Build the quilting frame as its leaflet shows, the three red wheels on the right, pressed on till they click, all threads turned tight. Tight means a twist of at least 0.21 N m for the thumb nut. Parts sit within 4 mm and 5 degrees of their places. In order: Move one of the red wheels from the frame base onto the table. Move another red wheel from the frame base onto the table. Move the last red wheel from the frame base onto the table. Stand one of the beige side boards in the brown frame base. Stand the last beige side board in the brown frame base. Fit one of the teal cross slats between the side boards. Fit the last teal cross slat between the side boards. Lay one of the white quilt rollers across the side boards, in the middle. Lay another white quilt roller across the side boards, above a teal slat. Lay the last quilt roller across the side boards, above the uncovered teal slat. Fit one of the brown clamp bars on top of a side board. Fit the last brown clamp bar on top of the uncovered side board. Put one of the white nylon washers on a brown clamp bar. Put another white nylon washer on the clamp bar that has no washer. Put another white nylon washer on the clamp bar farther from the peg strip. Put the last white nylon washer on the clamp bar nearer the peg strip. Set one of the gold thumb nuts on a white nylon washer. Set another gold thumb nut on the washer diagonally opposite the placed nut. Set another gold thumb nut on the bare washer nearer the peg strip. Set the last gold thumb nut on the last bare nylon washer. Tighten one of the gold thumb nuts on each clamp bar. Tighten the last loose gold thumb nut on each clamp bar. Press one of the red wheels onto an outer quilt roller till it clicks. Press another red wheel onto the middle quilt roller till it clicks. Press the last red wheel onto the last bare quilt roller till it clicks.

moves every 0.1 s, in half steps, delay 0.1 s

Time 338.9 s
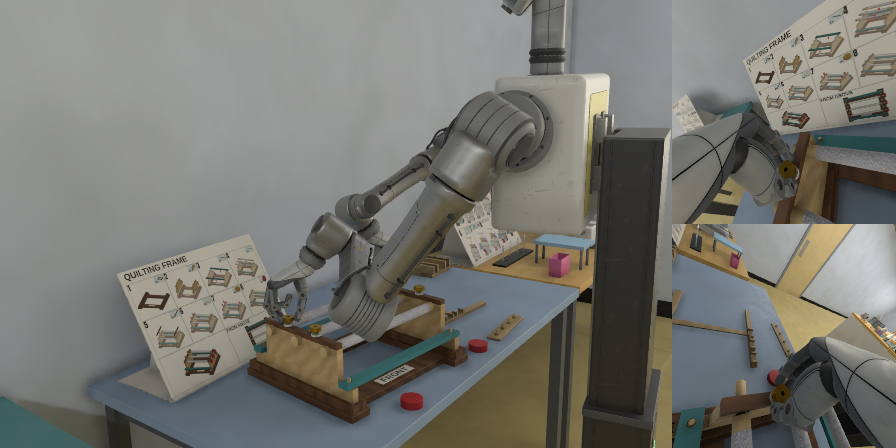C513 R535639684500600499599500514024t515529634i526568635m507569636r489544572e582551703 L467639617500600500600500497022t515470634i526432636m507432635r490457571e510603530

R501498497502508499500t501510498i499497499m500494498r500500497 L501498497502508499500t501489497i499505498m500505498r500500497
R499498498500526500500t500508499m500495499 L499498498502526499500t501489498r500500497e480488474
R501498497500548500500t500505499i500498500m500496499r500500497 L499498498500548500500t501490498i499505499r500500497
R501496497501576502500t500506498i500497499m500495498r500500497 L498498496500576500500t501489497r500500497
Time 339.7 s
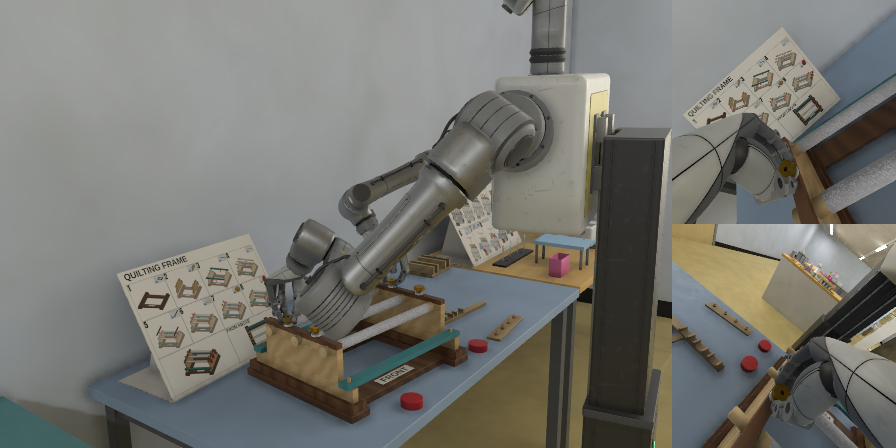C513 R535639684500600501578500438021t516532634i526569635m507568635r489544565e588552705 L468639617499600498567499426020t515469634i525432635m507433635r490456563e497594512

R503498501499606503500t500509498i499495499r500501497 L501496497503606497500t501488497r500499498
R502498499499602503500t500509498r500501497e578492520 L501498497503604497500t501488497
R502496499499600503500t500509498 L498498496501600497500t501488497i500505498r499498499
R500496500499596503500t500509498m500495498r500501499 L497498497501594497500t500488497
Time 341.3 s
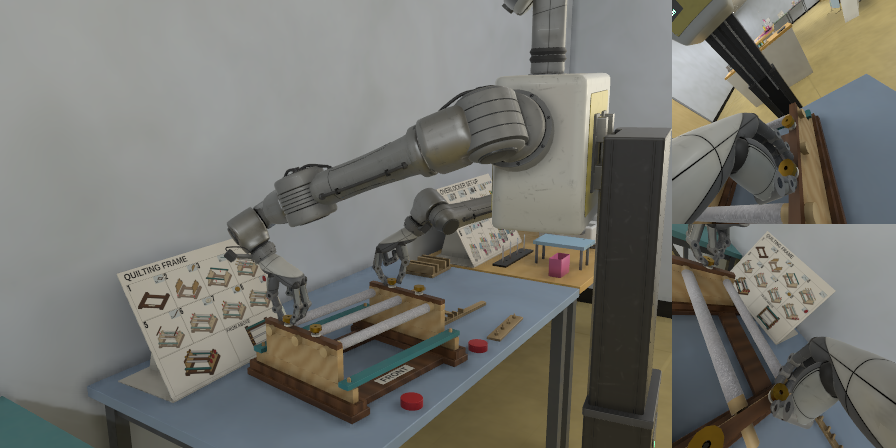C513 R535639684501600499402501522020t515532634i526568635m506566635r489546560e646579695 L467640617500600501408500539020t516468634i526432636m507432635r489453560e485557560

R498498496504596498500t499510497 L503498497499596503500t500490498
R498498496504576498500t499510497i499496499 L501498497499576503500t500489497
R500498496504550498500t499510497 L501498497498550501500t500489497
Rt499510497 Lt500489497
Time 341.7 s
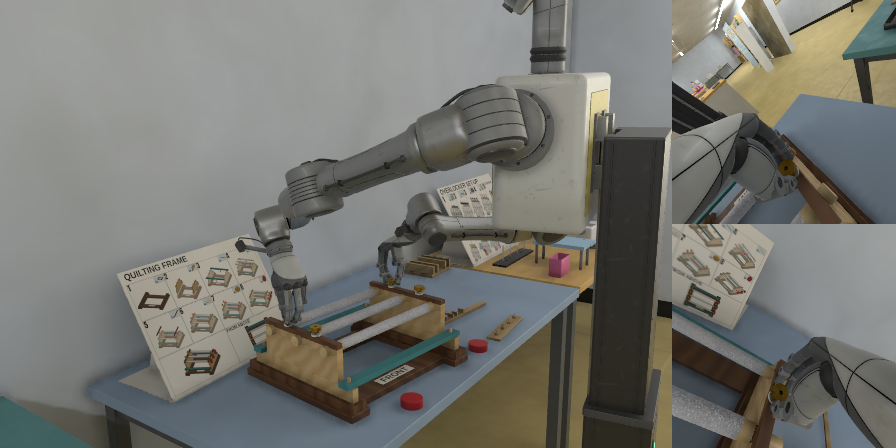C513 R535639684500600499441501581020t515531634i525568635m506566635r489546560e639599677 L467639617500600501456499590020t516468634i526432636m507432635r489453560e489555568

Rt499510498 L504496498t500490497
R499498498502500499500t499508498m500498499 Lt500490497
Rt498506498i500497499m500499499 Lt500490497
Rt499505499i500498500m500499500 Lt500493499i499505499m500504499
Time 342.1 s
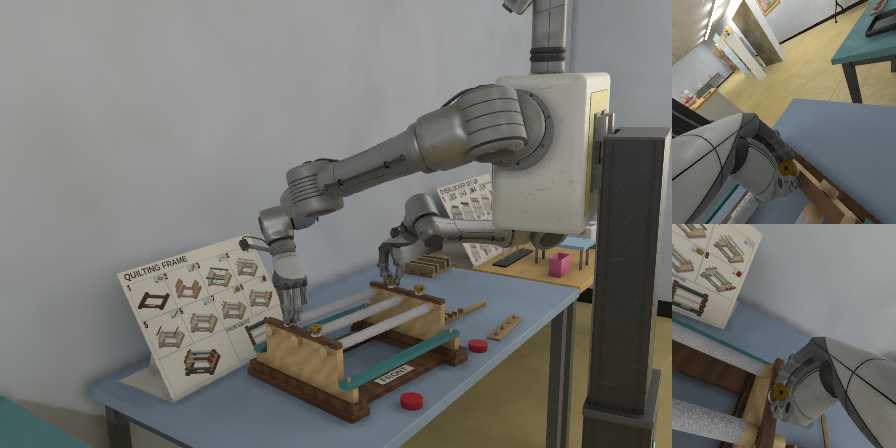C513 R535639684500600500445500584020t515531634i525568635m506566635r489546560e636602674 L467639617500600500460500592020t516468634i526432636m507432635r489453560e489555568

Rt500502500i500499500m500499500 L501498497t500498500i500501500m500501500
Rt500501500i500501500m500501500 Lt500501500i500499500m500499500
R499498498500498500500t500500499
R498500496500492500500t500499500i500501500m500501500 L503500497500492500500t500501500i500499500m500499500
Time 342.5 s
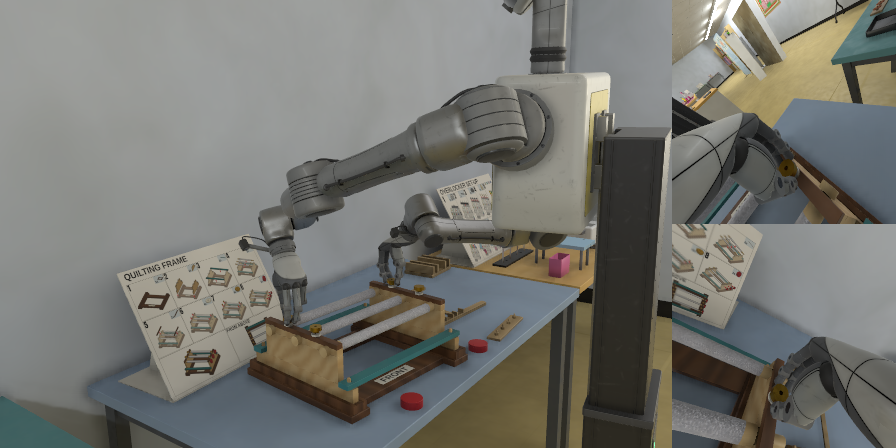C513 R535639684500600500445500584022t515530634i526569635m506567635r489546560e636602674 L467639617500600500460500592023t515469634i526430636m507431636r489453560e489555568

R501498497500472500500i500502500m500502500 L502500495500472500500t500501500
R501498497500448500500t500497500i500504500m500504500e534454551 L500498496500448500500t499503500i500497500m500497500
R501498497500422500500 L500496496500422500500t499503500i500496500m500496500
R501498497498404501500t500498500r500500501 L503498497500404500500e484502478
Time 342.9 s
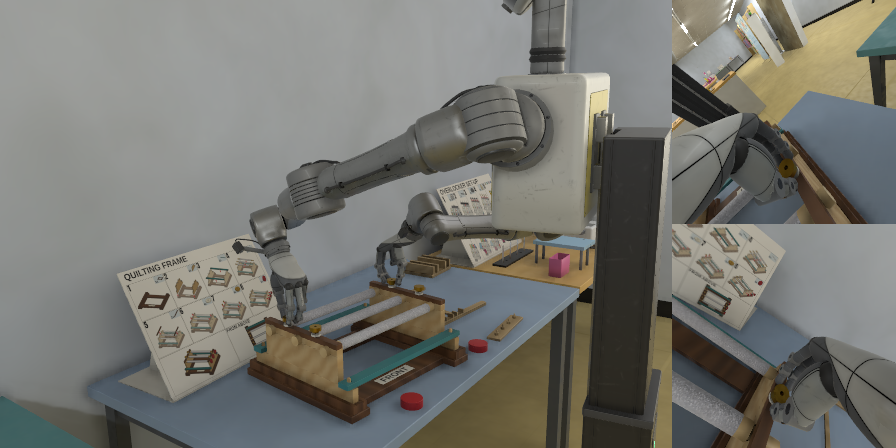C513 R534640684501600500430501571026t515528634i526571635m506569635r489546560e640597679 L467639617500600500443500582025t515471634i526429636m507429636r489453560e490556568

R503496497499394503500t500501500i500501500m500503500r500498505 L502498495500396500500r500502504
R502496495496392502500t500501500i500501500r500497507 L500498494500394500500r501503507
R500494496496392502500r500497507 L500496494502392499500m500499500r501503507e454510400
R502494499496396502500r500499506 L500498494502394499500r500501506
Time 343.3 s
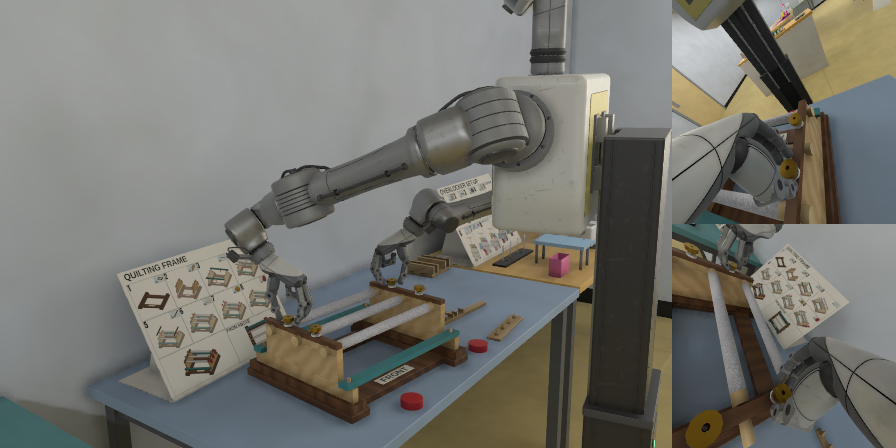C513 R534640683501600501400501497030t515527634i526573635m506573635r489544566e645575697 L467640617499600499401499515031t515473634i526426636m507426636r489456566e483557558

R503494503496404502500 L500496494504402498500r500500504
R504494505498412501500 L502498495504410498500
R502494504498412501500r500500501 L503498497504410498500e480506400
R501494497497404499500 L503498497503404501500r500500501
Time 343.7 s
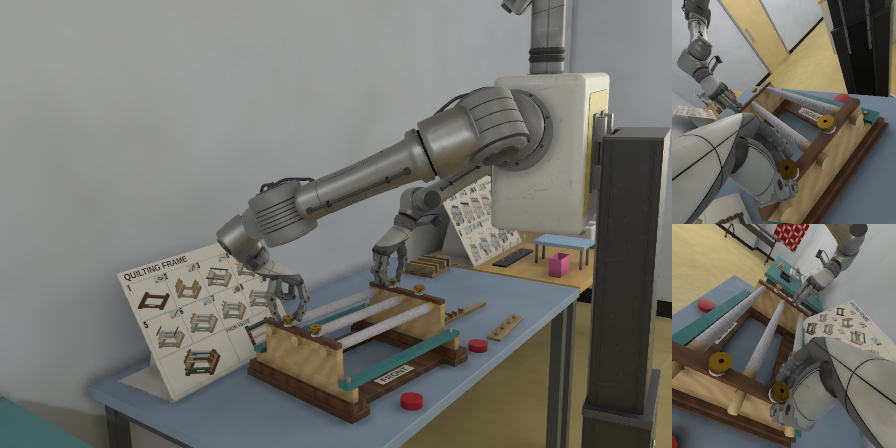C513 R535640684500600502424501435030t515527634i526574635m506574635r489543570e631549711 L467640617500600498415499448031t515473634i526426636m507426636r489457571e476560534

R501492491497400497500 L500498496503400501500
R501492491497400497500 L504498494503402501500i499500500e507522413
R500496494497400497500 L507498495504404500500e536576420
R498498496499398498500 L507498497504402500500e561612433
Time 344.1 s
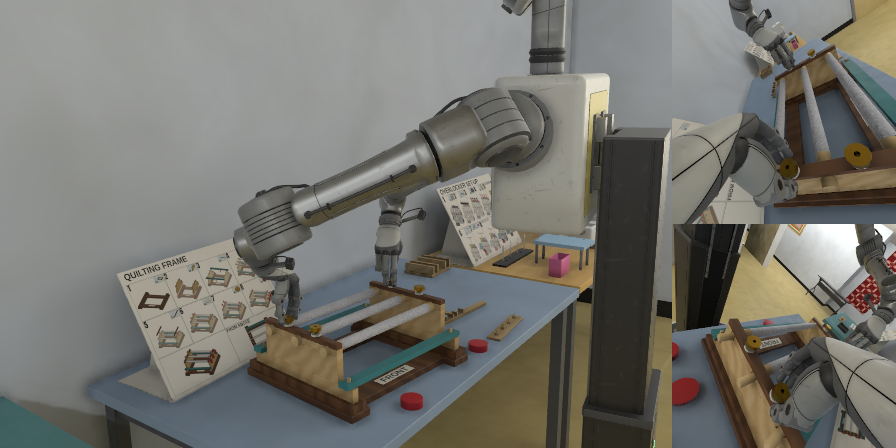C513 R535639684499600501485500401031t515527634i526574635m506574635r489543571e616549711 L467639617500600497469498405031t515473634i526426636m507426636r489457571e474560515

R500498496501396497500 L503500497503398503500e574620460
R500496496501396497500 L504498498503396503500
R501498497501394497500 L504500500502394504500
R501498497501392497500 L504500500500392504500
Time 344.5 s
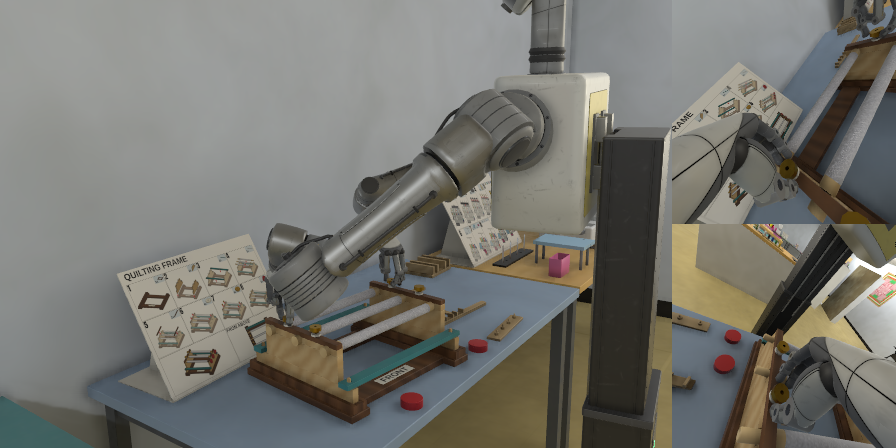C513 R535639684498600500547500412031t515527634i526574635m506574635r489543571e599552708 L467639617502600499532499405031t515473634i525426636m507426636r489457571e488582506

R501498497503392497500e427500476 L504498500500392504500
R501498497504392498500 L504498498500392504500
R501498497504398498500 L504498498497398503500e563544595
R501498497502414499500e465488489 L504498500497416503500
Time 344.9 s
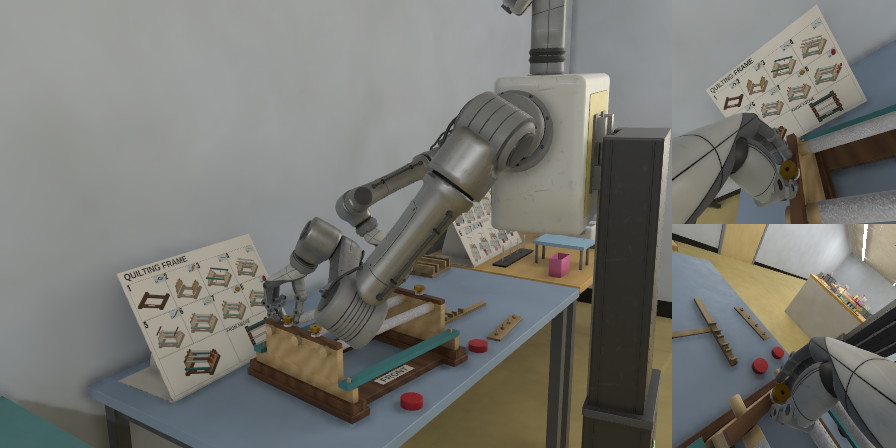C513 R534639684499600499598501478031t515527634i526574635m506574635r489543571e586552704 L467639617502600501593499463031t515473634i525426636m507426636r489457571e505600517

R500498496502438499500e465472493 L504498500497440503500
R503498497502468499500 L504498498497468503500
hold
hold
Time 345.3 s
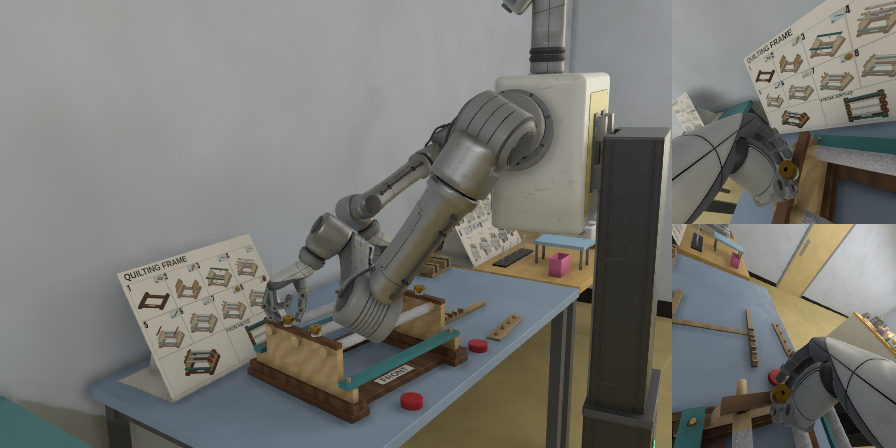C513 R534640684499600499599501515031t515527634i526574635m506574635r489543571e581548703 L467639617501600501600499498031t515473634i525426636m507426636r489457571e512604530

Lt500499500i500503500m500501500
R500498496t501504500i500497500m500497500 Lt501495500i500507500m500505500
Ri500496500m500496500 L501498497500502500500i500507500m500506500
Rt501504500i500496500m500496500 Lt501495500i500508499m500506500
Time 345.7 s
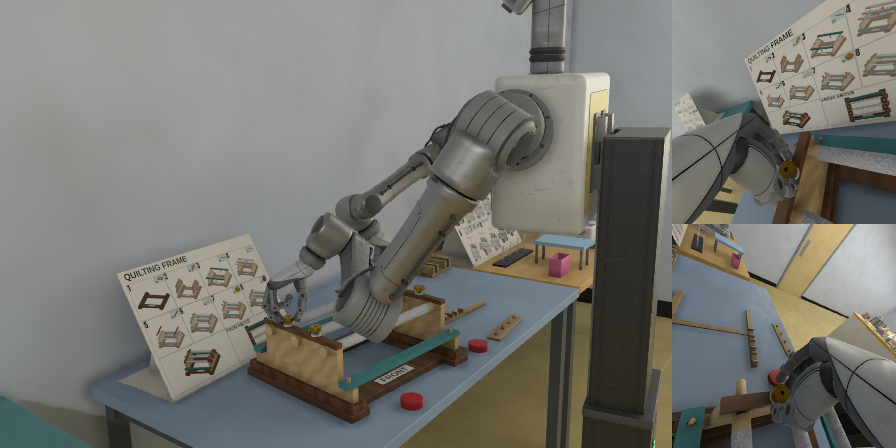C513 R535639684500600500599500515029t515528634i526573635m506573635r489543571e581548703 L467639617500600500600500499027t515471634i525429636m507427636r489457571e512604531

R501498497502502499500t501503500i500496500m500496500 L501498497500502500500t500500499i500508499m500506499
Rt500499500i500496500m500499500 L501498497500502500500t500497499i500503499m500502499
R501498497500504500500i500495500m500501500 L503500497500504500500t501492498i499504498m500503498r500500499
R501498497500508500500t500503499i499499499m500499499 L503498497500508500500t501487497i499505498m499504498r500500497
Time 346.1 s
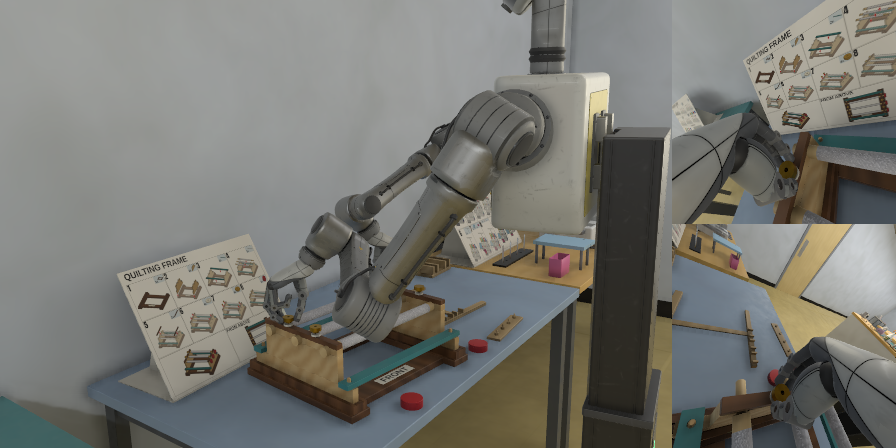C513 R535640684500600500599500514023t515530634i526568636m506570635r489543571e581548703 L467639617500600500600500497022t515471634i526434636m507432636r489457571e512604530

R501498497500526500500t501508499i499498499m500496499r500501498 L503498497500526500500t501486497i499507498m499505498
R501498497500550500500t500507499m500497499r500500497 L501498497500550500500t501488497r500500497
R501496497500576500500t500504499r500500497 L501498497500576500500t501488497m500506498r500500497e451474429
R501496497500594500500t500505499i499497499m500497499r500500497 L501498497502596499500t501488497r500500497
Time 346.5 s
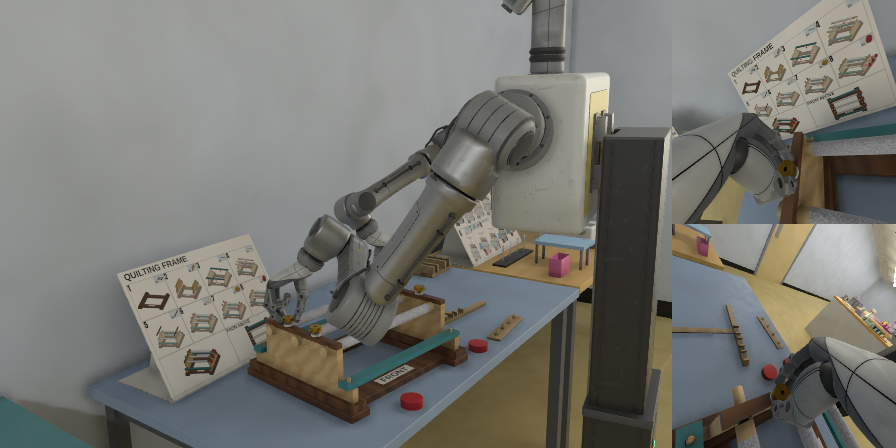C513 R535640684500600500599500488021t515532634i526568635m506570635r489543569e582549703 L468640617500600499596500472020t515468634i526434636m506432635r489457568e510603525

R500498496500602500500t500506498m500496499r500500497e536502513 L500498496502604499500t501488497r500500497
R501498497498606501500t500508498i499496499r500500497 L501496497504606498500t501488497r500499497
R502496499498606501500t500509498m500496499r500501497 L501496497503608497500t501488497r500499497
R502496499498606501500t500510497i500495498m500495498r500501497e569496521 L501496497503608497500t501488497r500499497
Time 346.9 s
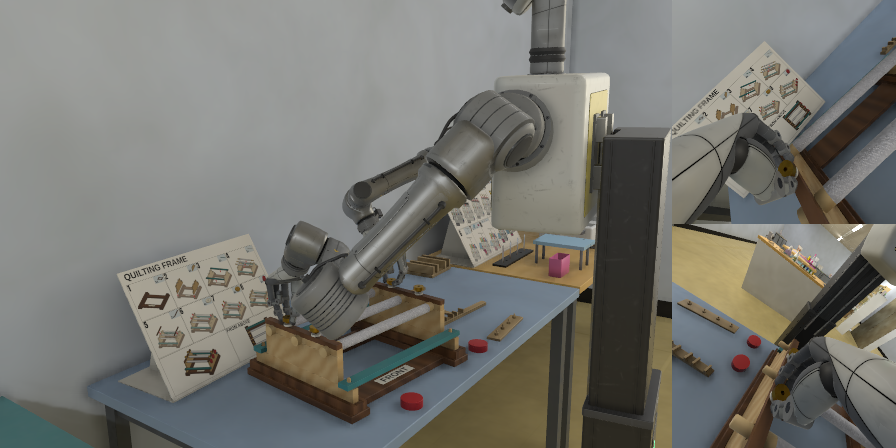C513 R535640684501600500565500424021t516532634i525568635m507569635r489543565e590550706 L468640617499600499552500414020t515469634i526434636m507432635r489456564e496592509

R502498499499604503500t500510498i500495499r500501497 L501496497503604497500t501488497
R502496499501602502500t500509498 L498498496501602497500t501488497r500499498
R502496499501600502500t500509498r500501498e580484516 L498498496501598497500t501488497
R502498499499598503500t500509497 L498496496501598497500t501488497r500498499
